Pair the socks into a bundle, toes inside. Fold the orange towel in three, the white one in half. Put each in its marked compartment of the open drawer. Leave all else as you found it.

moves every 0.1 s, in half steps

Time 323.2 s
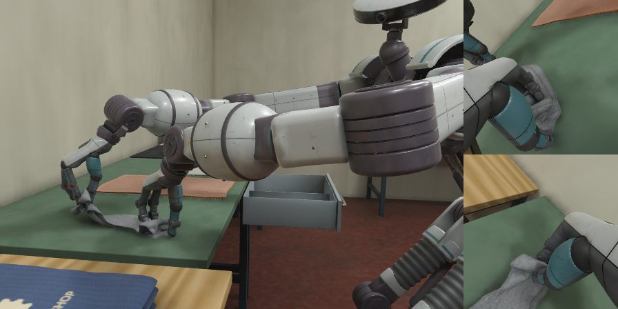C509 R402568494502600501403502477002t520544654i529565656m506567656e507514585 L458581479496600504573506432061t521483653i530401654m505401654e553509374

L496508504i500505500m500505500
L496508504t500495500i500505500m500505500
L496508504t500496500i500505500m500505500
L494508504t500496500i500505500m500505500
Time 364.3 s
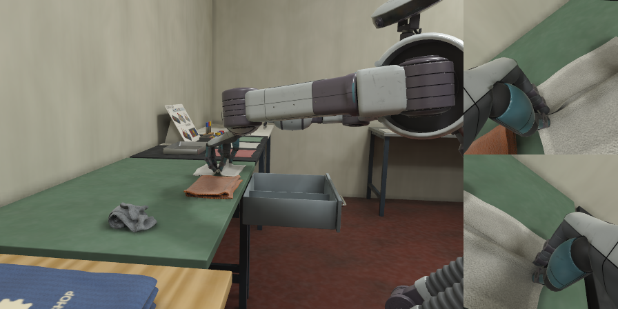C509 R493574699491600502402491518000t521544654i530563655m506563654e635517670 L485575651491600502598509482000t522456654i530436655m507437656e508508529

R510420496498500496500e506464508 L512420496500502496500m500514492e492454496
R510420498e504464506 L510420498498500496500e494456498
R508422498498500496500 L508422498498500496500e496460498
R508422500 L508420500498500496500e498460500
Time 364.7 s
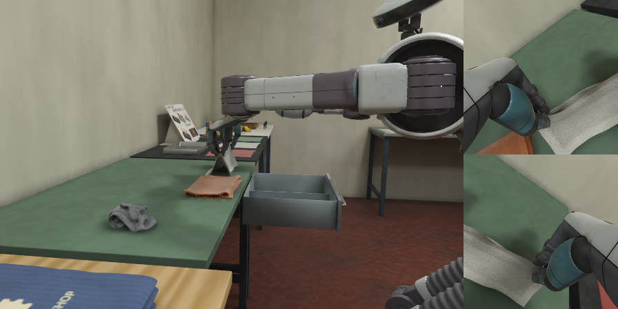C509 R495557699494600501402493518000t521544654i530563655m506563654e636510671 L487558650494600502598507482000t522456654i530436655m507437656e506499528

R508422498500500496500 L508424498498500496500e500462502
R508426498500500496500 L508426498e500462500
R506436498 L508440498500500498500e500468500
R504458500498500498500 L504458498e500478500
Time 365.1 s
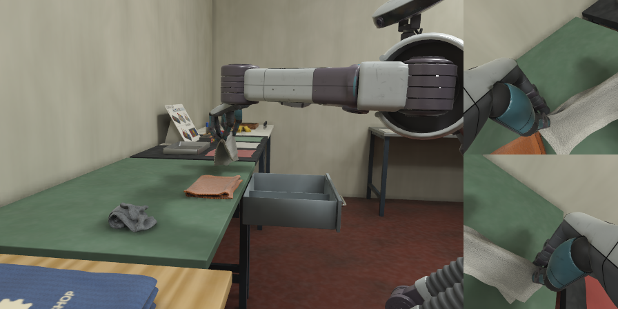C509 R497542698496600501402495518000t521544654i530563655m506563654e636504672 L489543650496600501598505482000t522456654i530436655m507437656e506492528

R502478502 L502476500
L500492500498500498500
R500500500
hold
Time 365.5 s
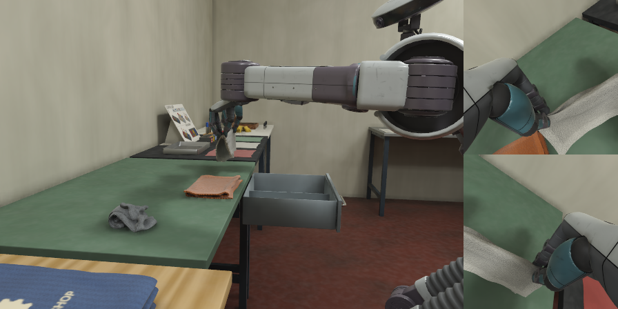C509 R497539698496600501402496518000t521544654i530563655m506563654e636502672 L490540650497600501598503482000t522456654i530436655m507437656e506490528

L500500500
hold
hold
hold
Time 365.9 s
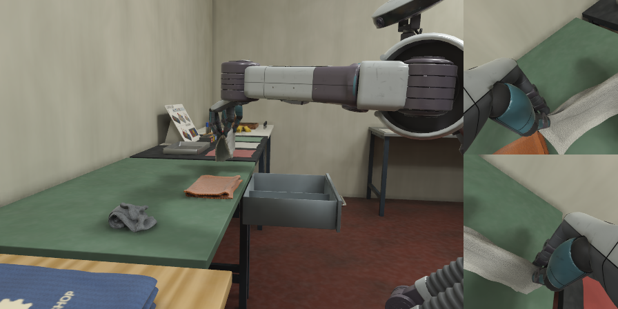C509 R497539698496600501402496518000t521544654i530563655m506563654e636502672 L490540650497600501598503482000t522456654i530436655m507437656e506490528

hold
hold
hold
hold
